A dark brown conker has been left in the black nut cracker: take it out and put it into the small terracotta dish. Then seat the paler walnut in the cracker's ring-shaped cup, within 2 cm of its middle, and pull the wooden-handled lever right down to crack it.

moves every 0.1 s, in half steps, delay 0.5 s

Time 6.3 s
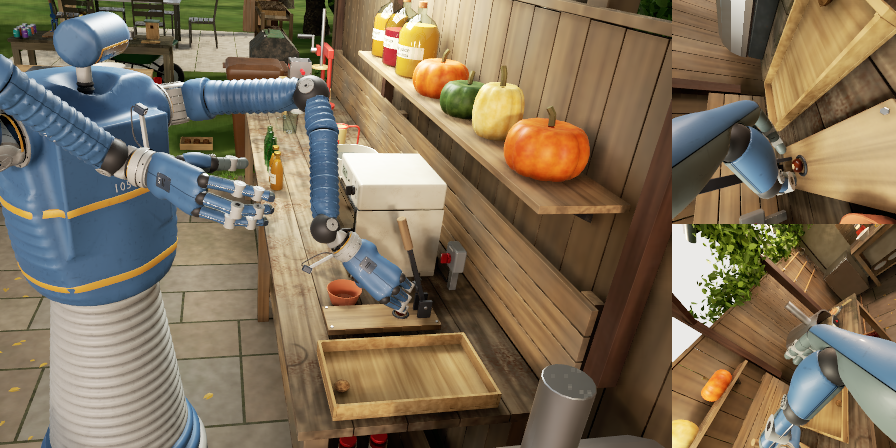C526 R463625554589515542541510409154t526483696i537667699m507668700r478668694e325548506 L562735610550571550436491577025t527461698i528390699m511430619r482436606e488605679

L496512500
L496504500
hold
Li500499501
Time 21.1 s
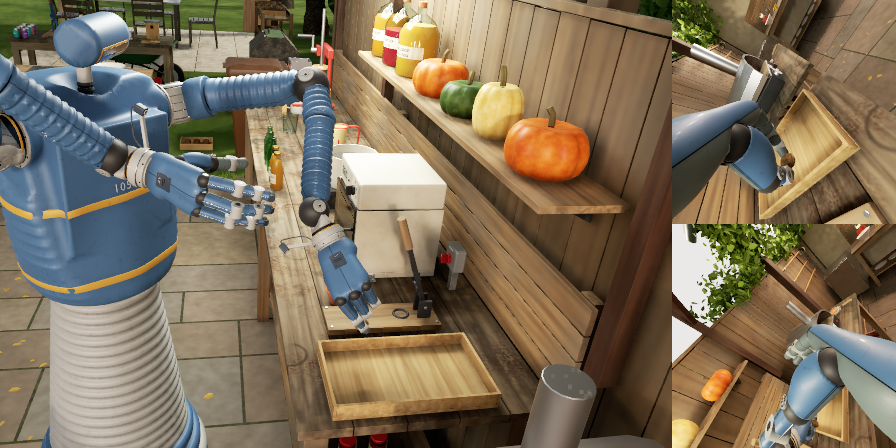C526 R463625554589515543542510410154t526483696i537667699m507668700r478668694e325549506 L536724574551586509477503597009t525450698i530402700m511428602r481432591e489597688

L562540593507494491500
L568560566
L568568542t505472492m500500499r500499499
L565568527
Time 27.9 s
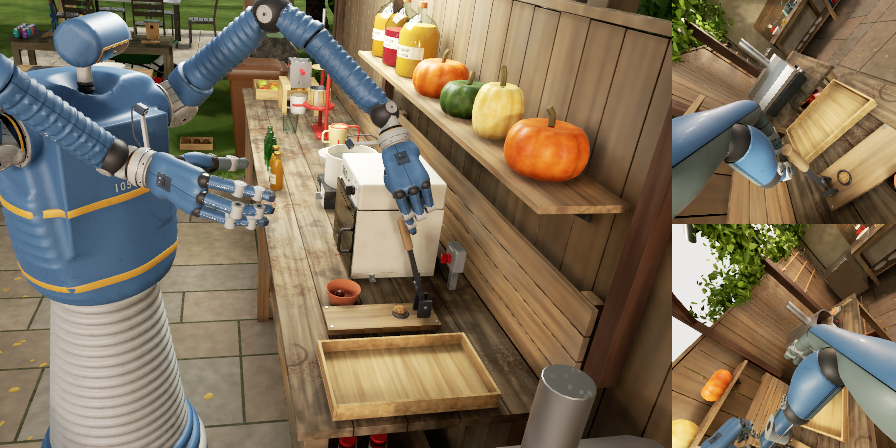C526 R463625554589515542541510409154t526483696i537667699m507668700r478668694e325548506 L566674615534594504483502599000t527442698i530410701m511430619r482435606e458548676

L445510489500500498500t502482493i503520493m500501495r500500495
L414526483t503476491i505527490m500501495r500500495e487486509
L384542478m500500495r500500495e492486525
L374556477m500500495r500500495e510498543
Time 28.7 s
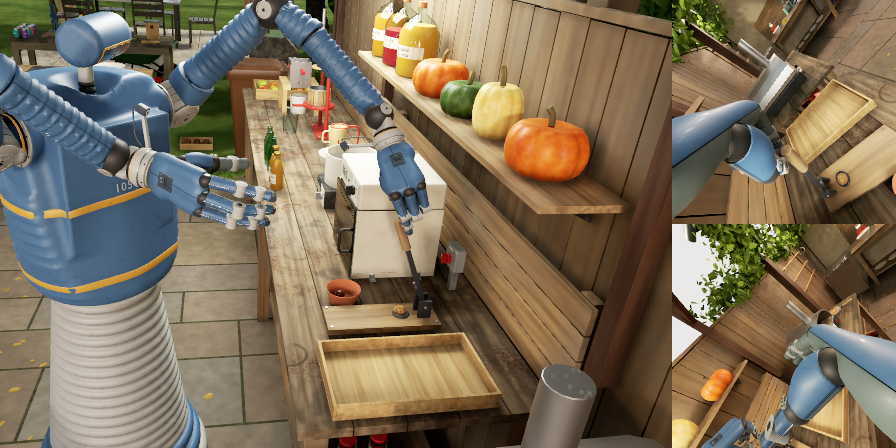C526 R464625554589515542541510410154t526483696i537667699m507668700r478668694e325549506 L560676614535593504482502598000t524430695i530411700m511431614r482435601e455544681

L427562492m500499496r500499497e572588586
L419580491r500498498e575608576
L411598490m500498498r500498498e575624560
L415610489m500498498e577638552
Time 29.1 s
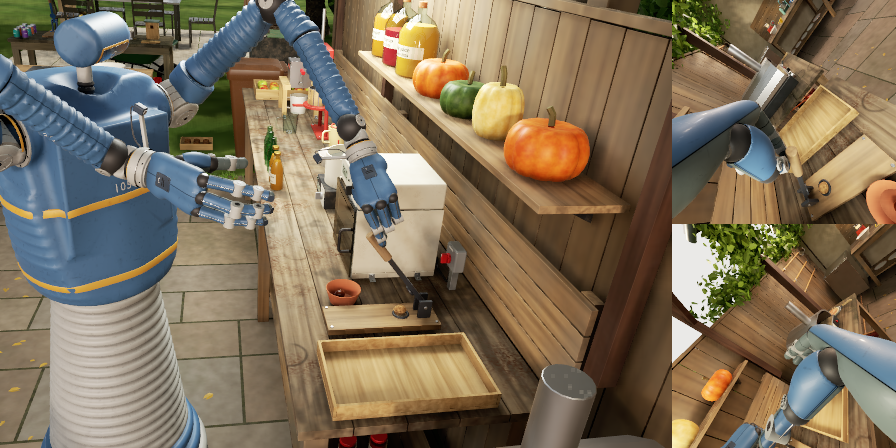C526 R463625554589515542541510409154t526483696i537667699m507668700r478668694e325548506 L543685611537593506481501598000t523429695i530411700m511431607r482434595e462547699

L423616491e569638534
L433620494e560634517
R496498500 L441618495t506484494i504523491e551624506
L454606498t506488496i504519493m500501501r500500501
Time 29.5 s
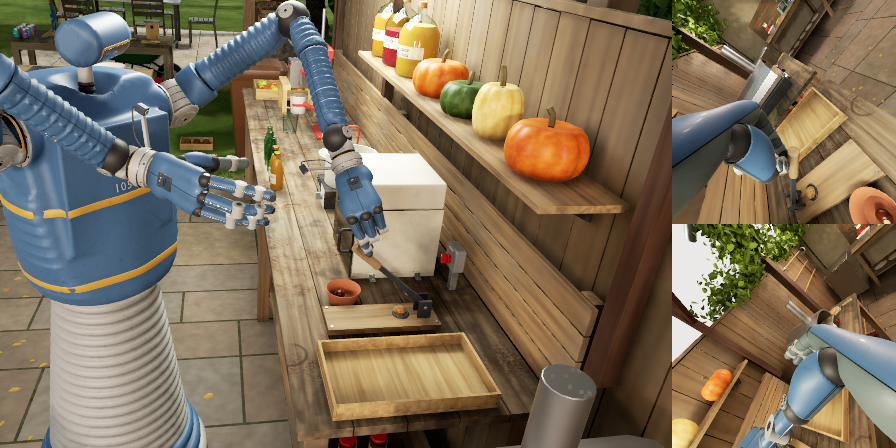C526 R463625554589515542541510409154t526483696i537667699m507668700r478668694e325549506 L534695609536593506481501598000t523429695i530411700m511430603r482432591e474564716

L464588499t506492498i503515495m500501503r500500502
L472570500t505496499i502511496m500501504r500501504
L478560502t504500500i500507498m500501505r500502505
L482554504t504501501i500505499m500501506r500502505
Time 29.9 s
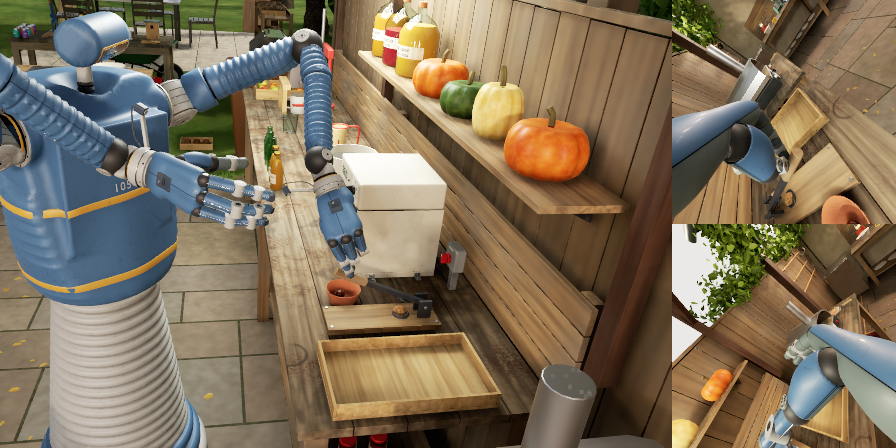C526 R463625554589515542541510409154t526483696i537667699m507668700r478668694e325549506 L523712607536593506481501598000t522430695i530411700m511428601r482432590e484585722

L484554503m500501506r500501505
L486554503e513552493
L488554505t505499500i501505498m500500503r500501503
L490554505
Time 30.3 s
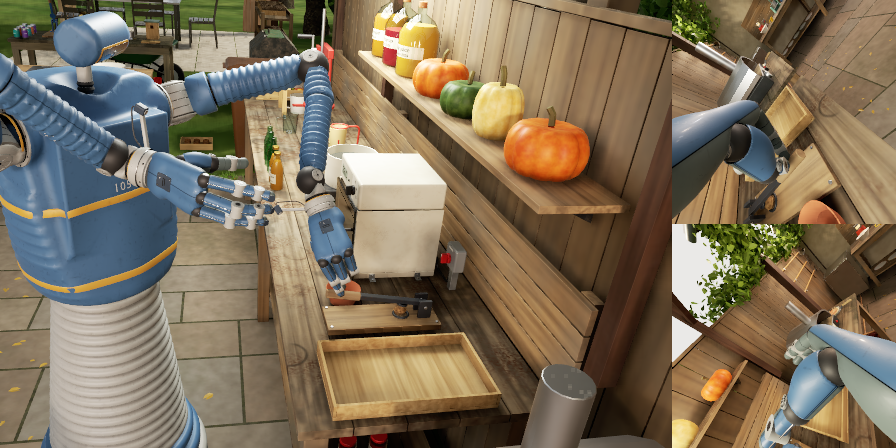C526 R463625554589515542541510409154t526483696i537667699m507668700r478668694e325549506 L519725606536593506482501598000t522432696i530411700m511429605r482432593e487595721

L493564507
L495562506
L495546506m500500501r500500501
L493532507
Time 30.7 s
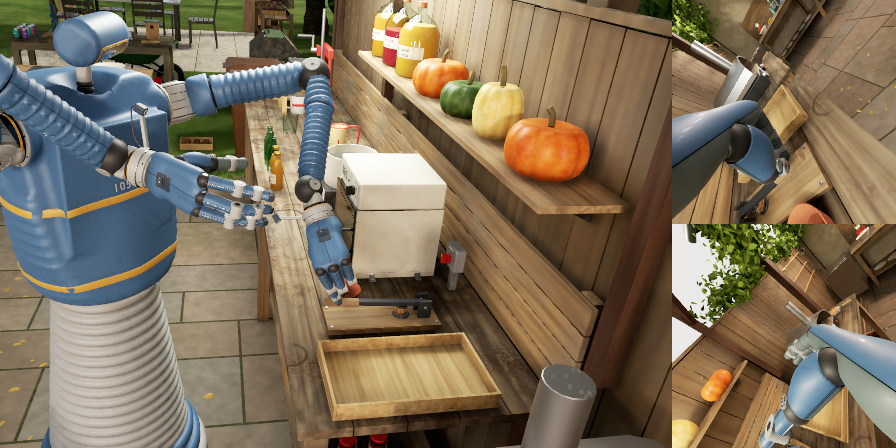C526 R463625554589515542541510409154t526483696i537667699m507668700r478668694e325549506 L518731605536593505482502598000t520434696i530411700m511430611r482434599e489600721

hold
hold
hold
L494492504t504499500i500503499
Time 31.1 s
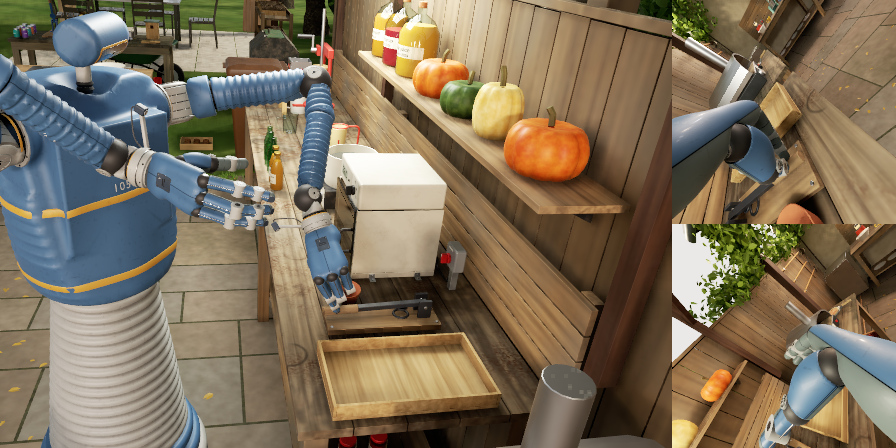C526 R463625554589515542541510409154t526483696i537667699m507668700r478668694e325549506 L518738606535593505482501598000t520433696i530411700m511430613r482435600e490606720

L490466505t501500500i500501500e496474498
L482430502t500502500i500499500e490450501
L472398498t499506500i499495500m500500501r500500501e482424504
L453382492t502516501i498486500m500500503r500500503e478408496
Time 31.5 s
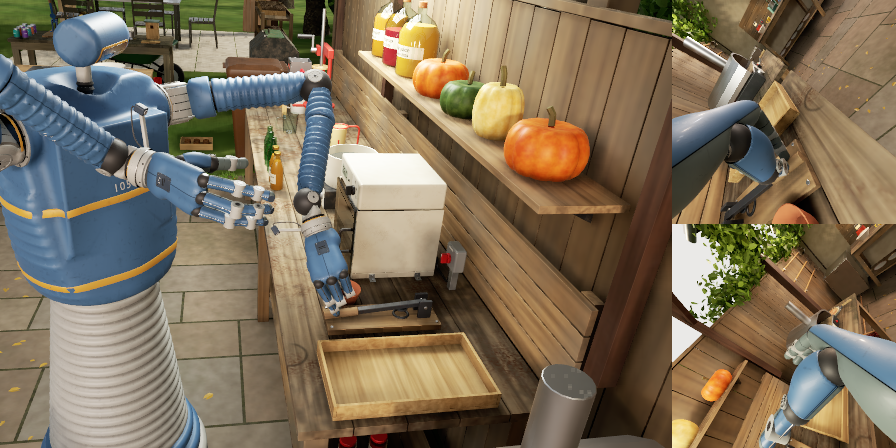C526 R463625554589515542541510409154t526483696i537667699m507668700r478668694e325549506 L518740606536593505483502598000t520433696i530411700m511430613r482435601e490607720

L439382489t504524502i498482500m500500504r500501504e475406490
R496496498 L429388486i498485500m500500504r500501504e475410484
L431398486t503511501e474414480
L443418489m499500502e478430480
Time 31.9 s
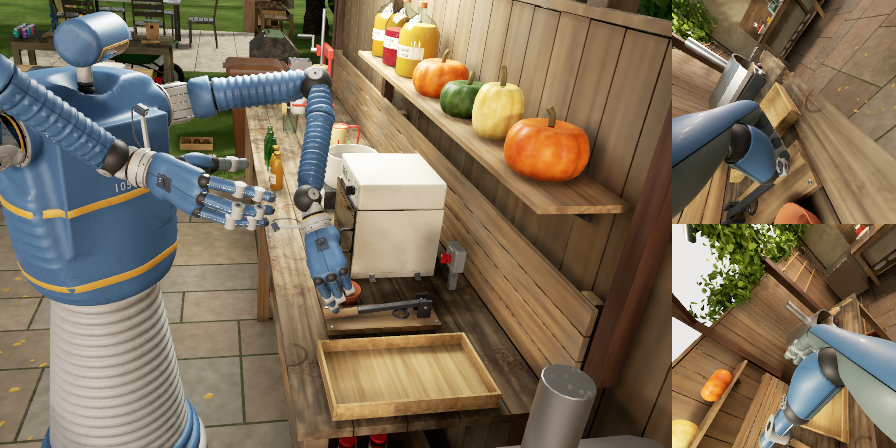C526 R463625554589515542541510409154t526483696i537667699m507668700r478668694e325549506 L516734606535594504483502598000t521434696i530410700m511430614r482435601e489601723

L457440492
L474466496
hold
hold
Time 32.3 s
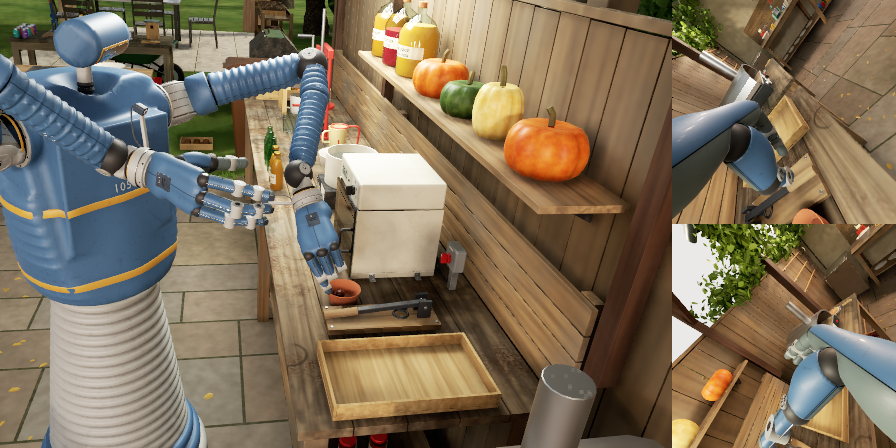C526 R463625554589515542541510409154t526483696i537667699m507668700r478668694e325549506 L507714604535594503483503598021t525458698i528392700m511430618r482436605e484587725

hold
hold
hold
Li500499500
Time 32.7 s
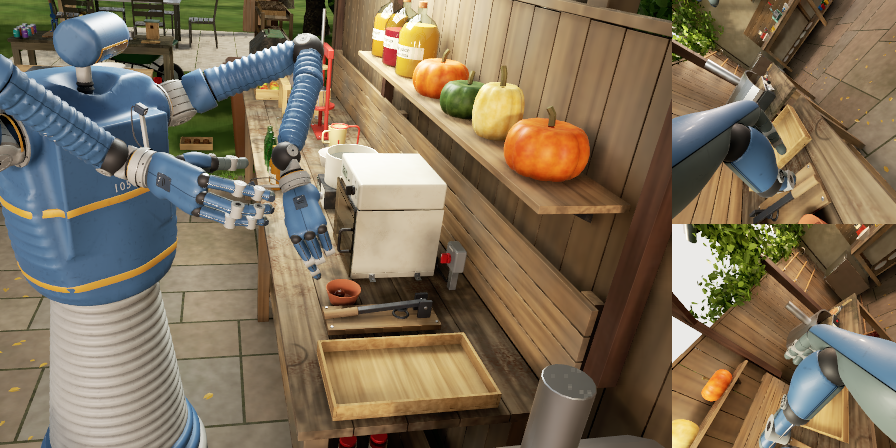C526 R463625554589515542541510409154t526483696i537667699m507668700r478668694e325549506 L500705603535594504483502598023t526460698i528391700m510430620r482436606e482580724

hold
hold
hold
hold
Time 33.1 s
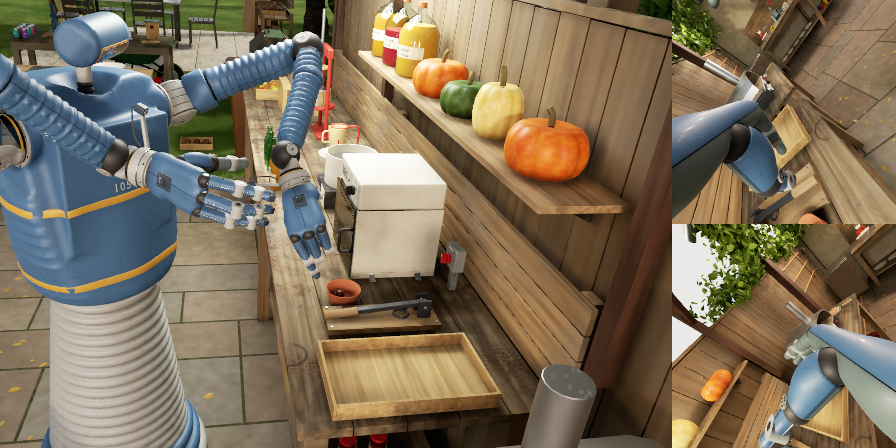C526 R463625554589515542541510409154t526483696i537667699m507668700r478668694e325549506 L500705603534594505483502598023t526460698i528391700m510430620r482436606e482580723

hold
Lm499500500
Li501500500
hold
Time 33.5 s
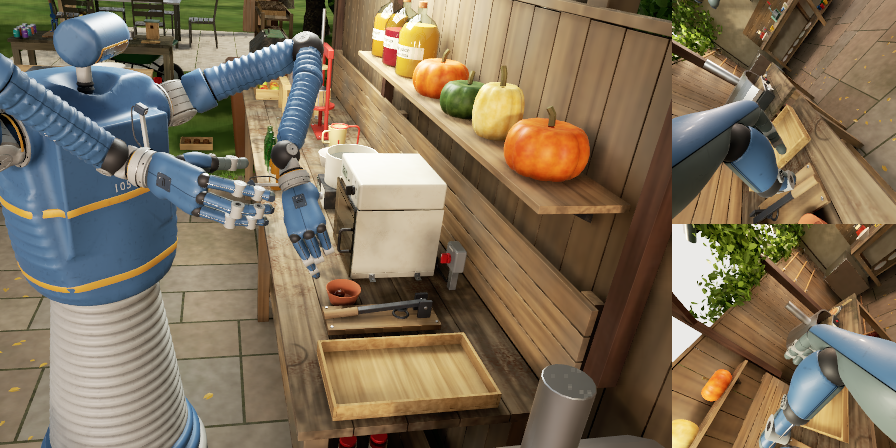C526 R463625554589515542541510409154t526483696i537667699m507668700r478668694e325549506 L500705603534594505483501598024t526460698i528390700m510430620r482436606e482580723

hold
hold
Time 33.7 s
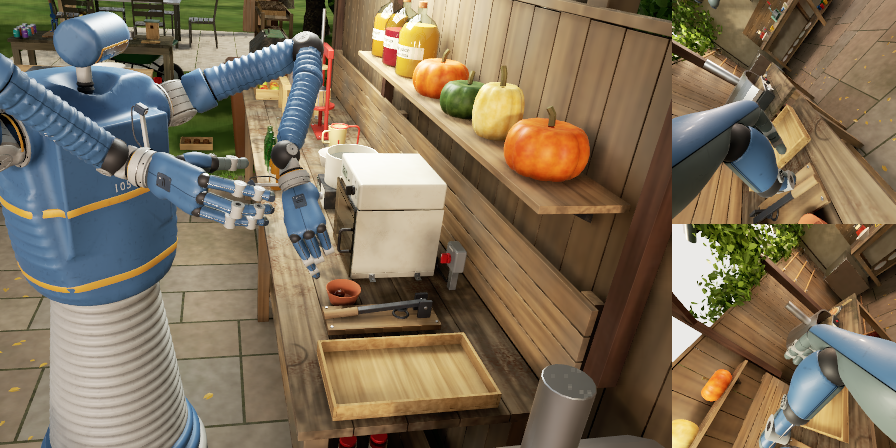C526 R463625554589515542541510409154t526483696i537667699m507668700r478668694e325549506 L500705603534594505483501598024t526460698i528390700m510430620r482436606e482580723

hold
hold
hold
hold
hold
hold
Lm499500500
hold
hold
Lm499500500
hold
Li501500500m499500500
Lm499500500
hold
Li501500500m499500500
Lm499500500
Lm499500500
Lm499500500
Lm499500500
Lm499500500
Lm499500500
Lm499500500
Li500499500m498500500
hold
Li500499500
Li500499500m498500500
hold
Li501500500m498500500
hold
Lm498500500
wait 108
done
